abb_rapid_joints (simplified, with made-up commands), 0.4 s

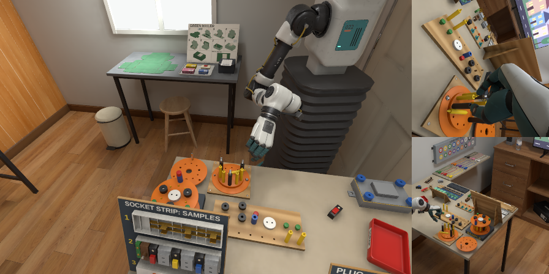R joints -4 25 123 -6 -82 11, 407 -398 134, 1 -40 -92, 99 -15 7, 9, tips 15 29 124, 16 63 125, 6 44 74, -10 40 66, -21 40 59. Torso joints 387. Base. Camera 938 -551 685, -76 -2 -65, 0 100 -4
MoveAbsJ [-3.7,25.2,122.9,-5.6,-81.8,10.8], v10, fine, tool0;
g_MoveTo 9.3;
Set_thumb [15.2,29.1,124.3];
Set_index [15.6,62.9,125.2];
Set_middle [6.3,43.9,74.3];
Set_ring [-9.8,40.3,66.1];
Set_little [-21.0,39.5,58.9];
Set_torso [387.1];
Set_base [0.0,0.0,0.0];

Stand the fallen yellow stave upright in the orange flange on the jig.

MoveAbsJ [-9.5,22.1,120.1,-12.3,-70.3,0.5], v100, fine, tool0;
g_MoveTo 8.8;
Set_thumb [14.9,29.7,124.7];
Set_index [15.3,64.3,125.7];
Set_middle [6.3,42.8,74.6];
Set_ring [-9.5,40.2,66.0];
Set_little [-21.6,39.5,58.2];
